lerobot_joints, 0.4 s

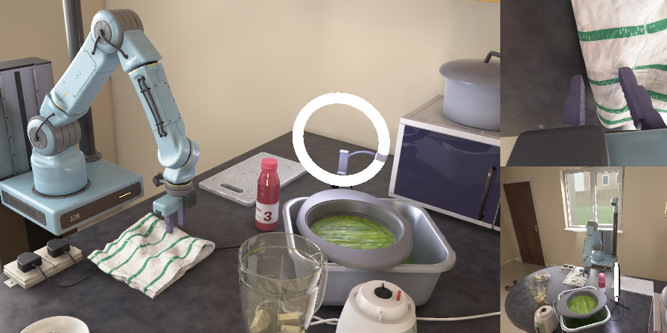R joints -10 35 -5 117 -2 33 -13, 506 49 43, -1 0 -100, 7 -100 -1, 36. Torso joints 590. Camera 1324 -762 716, -54 73 -41, 80 61 3
{"j1.pos": -10.0, "j2.pos": 35.0, "j3.pos": -5.0, "j4.pos": 116.9, "j5.pos": -1.9, "j6.pos": 33.4, "j7.pos": -12.7, "grip.pos": 50, "t1.pos": 589.8}

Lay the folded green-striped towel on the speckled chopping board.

{"j1.pos": -9.4, "j2.pos": 37.9, "j3.pos": -4.4, "j4.pos": 117.3, "j5.pos": -0.5, "j6.pos": 29.5, "j7.pos": -12.1, "grip.pos": 38, "t1.pos": 589.8}
